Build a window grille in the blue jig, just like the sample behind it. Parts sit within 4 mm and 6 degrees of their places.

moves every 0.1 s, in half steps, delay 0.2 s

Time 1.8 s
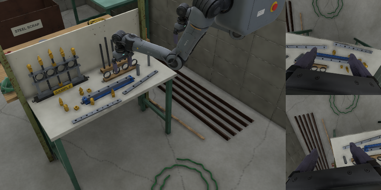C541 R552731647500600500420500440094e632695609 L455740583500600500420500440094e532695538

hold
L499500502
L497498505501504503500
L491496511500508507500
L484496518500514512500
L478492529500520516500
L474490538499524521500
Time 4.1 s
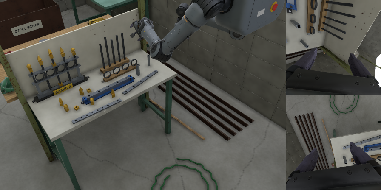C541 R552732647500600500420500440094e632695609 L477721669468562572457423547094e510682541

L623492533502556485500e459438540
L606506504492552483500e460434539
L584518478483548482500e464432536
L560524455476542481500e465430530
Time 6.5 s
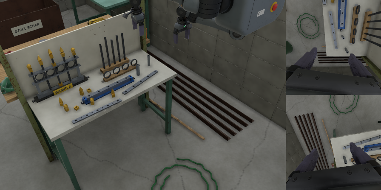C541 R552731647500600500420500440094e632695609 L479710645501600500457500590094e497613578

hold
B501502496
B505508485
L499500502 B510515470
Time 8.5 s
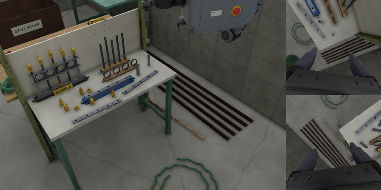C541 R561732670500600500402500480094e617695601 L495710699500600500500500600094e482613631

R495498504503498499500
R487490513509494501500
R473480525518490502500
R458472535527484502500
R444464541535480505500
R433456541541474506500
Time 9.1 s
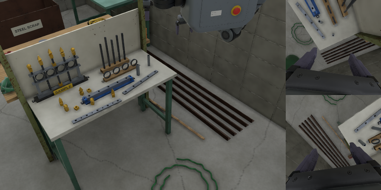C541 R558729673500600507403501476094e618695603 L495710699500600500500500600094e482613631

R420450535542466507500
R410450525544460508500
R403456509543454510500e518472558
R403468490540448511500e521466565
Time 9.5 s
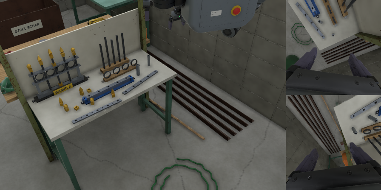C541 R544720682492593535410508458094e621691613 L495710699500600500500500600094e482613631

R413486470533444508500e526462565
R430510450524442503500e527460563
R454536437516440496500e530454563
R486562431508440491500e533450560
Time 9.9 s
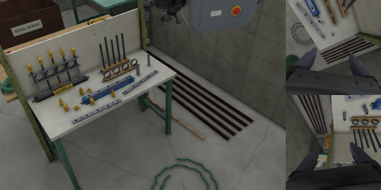C541 R523713680469578554430520431094e625684627 L495710699500600500500500600094e482613631

R523584432498444485500e536446557
R561598439490452475500e534444551
R595604448484460469500e535444547
R623602460480468464500e535444542
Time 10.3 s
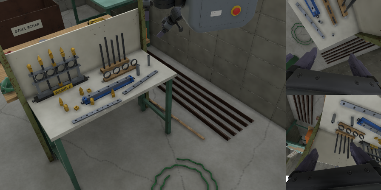C541 R519725666452577542468529410094e632673640 L495710699500600500500500600094e482613631

R643590473476478462500e534444537
R651574482477486460500e531446530
R652560490479492461500e527452526
R642544493480496464500e522458521
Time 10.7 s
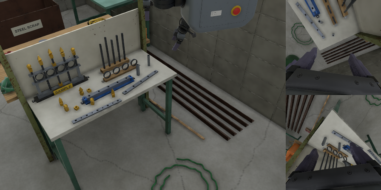C541 R544747657466592520497520402094e640660650 L495710699500600500500500600094e482613631

R626528497484500469500e521464515
R602516499487504476500e516470512
R574510498490504482500e509480508
R545504499493502489500e504488505
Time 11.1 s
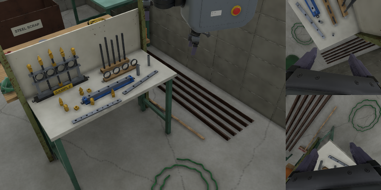C541 R575757655491599505504506400094e646651654 L495710699500600500500500600094e482613631

hold
R503500499
hold
hold
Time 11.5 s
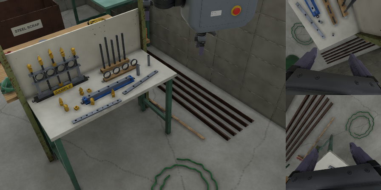C541 R586758655499600500502500400094e648648655 L495710699500600500500500600094e482613631

hold
R500504500 L500504500
R500512500e498514499 L500512500e500512500
R500522500e497524501 L500522500e500524500
R501532498e499534502 L500532500e500532500
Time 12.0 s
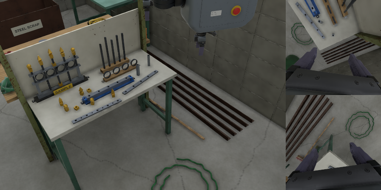C541 R586759655500600500502500400094e648648655 L495710699500600500500500600094e482613631

R500540500e500540500 L500540500e500540500
R500548500e497546498 L501546498e500544500
R500550500e495548497 L500550500e502546501
R500546500e498544499 L500546500e502544501
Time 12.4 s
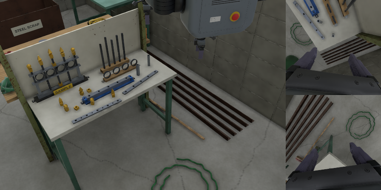C541 R586767655500600500502500400094e648655655 L495719699500600500500500600094e482620631

R500540500e500540500 L500542500e500542500
R499538502e500540500 L500540500e500540500
R500540500e498540499 L498540499e500540500
R500536500e500536500 L500536500e500536500
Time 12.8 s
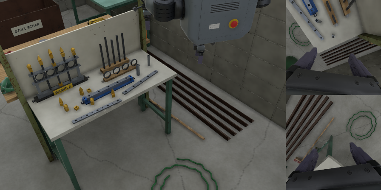C541 R586777654500600500502500400094e647665655 L495729699500600500500500600094e483630631

R500536500e499536502 L500536500e500536500
R502540501e500540500 L500540500e500540500
R500540500e498540499 L500540500e500540500
R500534500e500536500 L500534500e500534500
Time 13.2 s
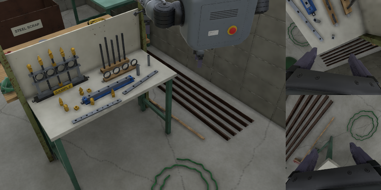C541 R586786654500600500502500400094e647674655 L495737699500600500500500600094e483638631

R500534500e500538500 L500536500e500536500
R500536500e500538500 L500536500e500538500
R500536500e497538501 L500536500e500536500
R500540500e497540501 L500538500e500538500
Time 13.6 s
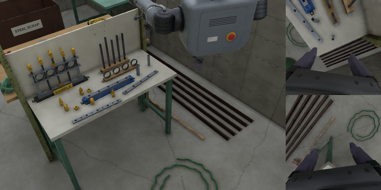C541 R586794654500600500502500400094e648682655 L495746699500600500500500600094e483647631

R500540500e498542499 L500540500e500540500
R500538500e498538499 L500538500e500538500
R500534500e499536502 L500536500e500536500
R500538500e499540502 L500540500e500540500
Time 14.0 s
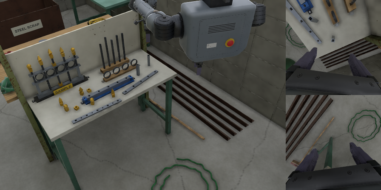C541 R586803654500600500502500400094e647691655 L495754699500600500500500600094e483656631

R502542501e500544500 L500542500e500542500
R500540500e500542500 L500538500e498540499
R500532500e501536503 L500530500e498534499
R500522500e501526503 L500522500e498526499
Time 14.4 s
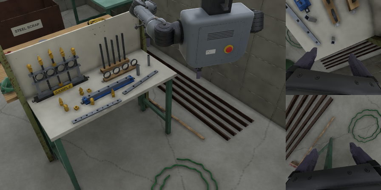C541 R586813654500600500502500400094e648702655 L495764699500600500500500600094e483667631

Re500514500 L500510500
R500502500
hold
hold
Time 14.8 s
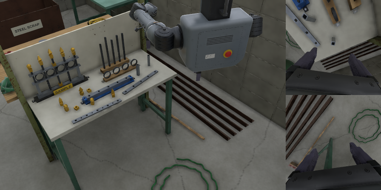C541 R586815654500600500502500400094e648705655 L495767699500600500500500600094e482670631

hold
L500502500
L500514500
L498534499
L499556497500500500460
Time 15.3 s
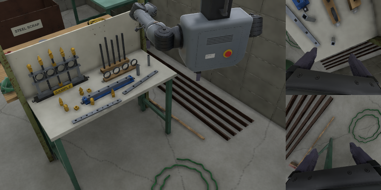C541 R586816654500600500502500400094e648705655 L495767699500600500500500600094e482670631

L498576496500498500460
L498576499500498500460
L498562499
L500538500502500501460
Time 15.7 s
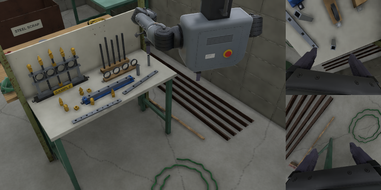C541 R586816654500600500502500400094e648705655 L494781698500600499499501600094e484678632

L500516500502500501464
hold
hold
hold
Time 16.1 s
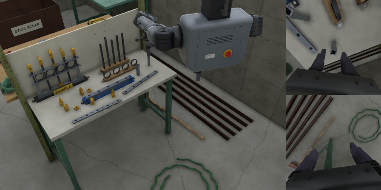C541 R586816654500600500502500400094e648705655 L494788698500600500499500600039e487684632

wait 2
L500522500500496500500
L500542500500492500500
L501546498
L500536500
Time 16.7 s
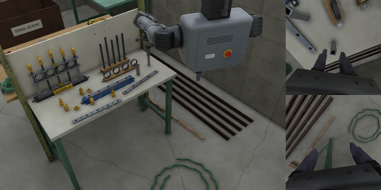C541 R586816655499600500502500400094e648705655 L494791698500600500497500600038e489688632

L499520502
hold
hold
L500498500500500500462
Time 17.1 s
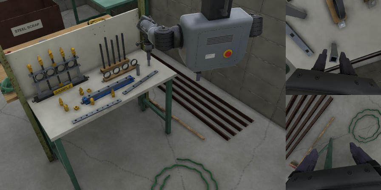C541 R586816654500600500502500400094e648705655 L494797698500600500496500600038e492692632

hold
hold
hold
hold
hold
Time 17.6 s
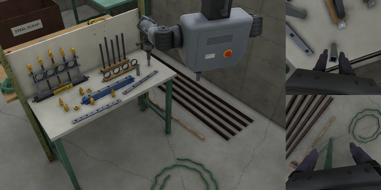C541 R586816654500600500502500400094e648705655 L494797698500600500496500600026e492691632

hold
hold
L498478499
L496454495500498500500
L483432485500492500500
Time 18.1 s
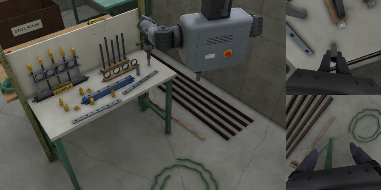C541 R586816654500600500502500400094e648705655 L494797698500600500496500600019e492691632

L471418471500484500500e421430475
L460418454500480500500
L451426442498478499500
R500500500501500498500 L444436438498476499500
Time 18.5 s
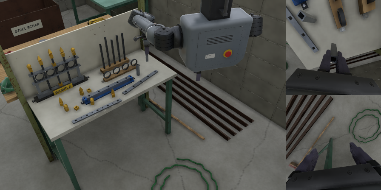C541 R586816654499600500502500400094e648705655 L490781694500600501487499599019e479680629

L439444435498476499500
L435456430500478500500
L432470428500478500500
L432490423498476499500
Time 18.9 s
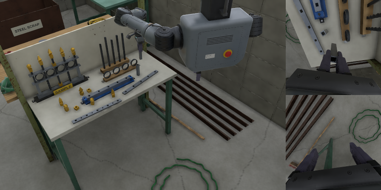C541 R586816654500600500502500400094e648705655 L477767680500600500470500595019e460670617

L435506423498476499500e444500423
L438524422500476500500e453504427
L443540425500478500500
L449556429498480499500
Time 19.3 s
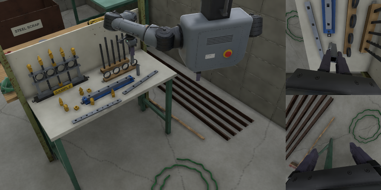C541 R586816654500600500502500400094e648705655 L462766663500600500453500588019e445668600

L458564439500482500500
L473560460500490500500
L486550477
L494528494
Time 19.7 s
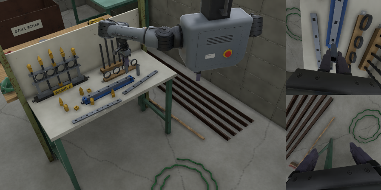C541 R586816654500600500502500400094e648705655 L451779648500600500441500580019e438673586

L498508499
hold
hold
L499506502
L499514502
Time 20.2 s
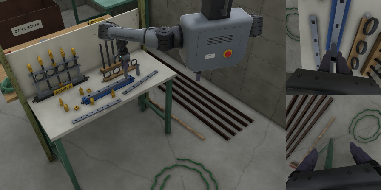C541 R586816654500600500502500400094e648705655 L450785647500600500441500580019e438676585

L502516501
L500514500
hold
hold
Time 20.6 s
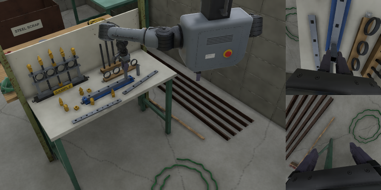C541 R586816654500600500502500400094e648705655 L450787647500600500441500581019e438677586

hold
L500502500500500500515
hold
hold
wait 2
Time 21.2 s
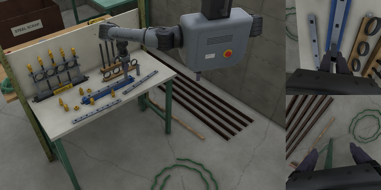C541 R586816654500600500502500400094e648705655 L450788647500600500441501580019e438678587

hold
hold
hold
hold
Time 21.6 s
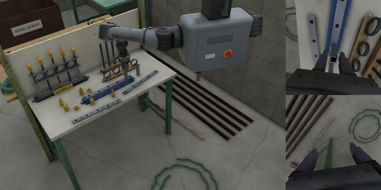C541 R586816654500600500502500400094e648705655 L450788647500600500441500580034e438678587

L499476502
L498450503500500500495
L489436514e497470493
L476436528e500470507
L459452548e511480528
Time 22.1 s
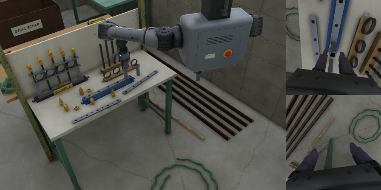C541 R586816654500600500502500400094e648705655 L450781647500600500441500580034e438676585

L445478563e519492549
L440512564e529510564
L442540561
L453564546
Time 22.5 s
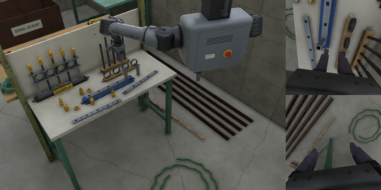C541 R586816654500600500502500400094e648705655 L440773659501600500441501580029e440671591

L465574535
L479568520
L490554508
L496530500
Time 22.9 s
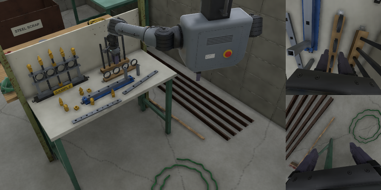C541 R586816655500600500502500400094e648705655 L430787669501600499441501581029e450680605

L498510499
hold
hold
hold
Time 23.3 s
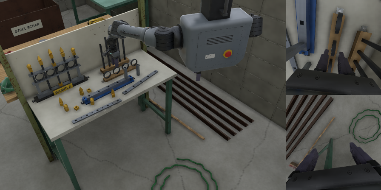C541 R586816654500600500502500400094e648705655 L430792669500600500441501580029e453685608

hold
L500522500
L502542501502498501500
L504542500
L500532500500500500500
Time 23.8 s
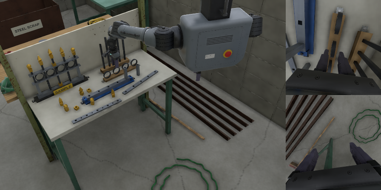C541 R586816655500600500502500400094e648705655 L430795669500600500441500580029e454687609

L499516502
L500504500
hold
L498500499500500500470
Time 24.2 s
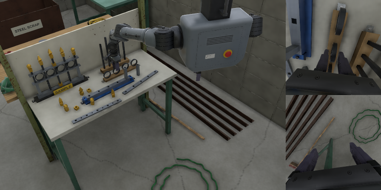C541 R586816655500600500502500400094e648705655 L430801669500600500440500580029e456692610

hold
hold
hold
hold
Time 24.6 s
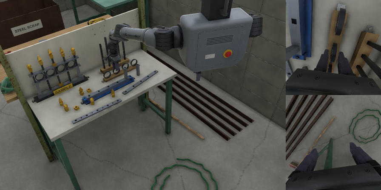C541 R586816654500600500502500400094e648705655 L430801669500600500440500580025e456692610

hold
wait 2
L500480500
L501460498
L497440493
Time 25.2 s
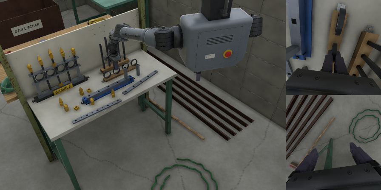C541 R586816654500600500502500400094e648705655 L430801669500600500440500580011e456692610

L494430487e466444475
L484426465
L477430439
L467444419
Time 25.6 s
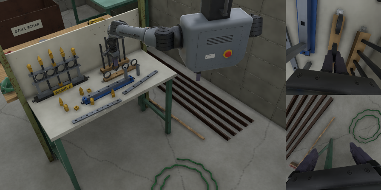C541 R586816654500600500502500400094e648705655 L429789668500600500440500580011e450683606

L464460410500502500500
L462474404
L463480400
L461486399498502499500
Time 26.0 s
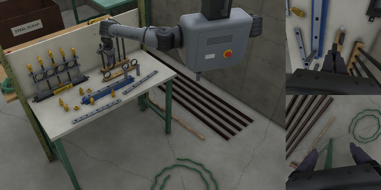C541 R586816654500600500502500400094e648705655 L421776649500600501441499581011e436673581

L460490401
L462494402
L463496400
L463498400500502500500
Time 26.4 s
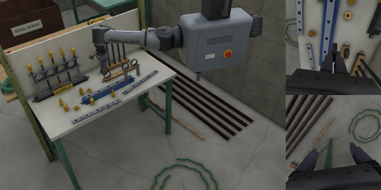C541 R586816654500600500502500400094e648705655 L414773629500600500442500581011e432673565

L463502400
L463508400
L460512401
L459518402500502500500
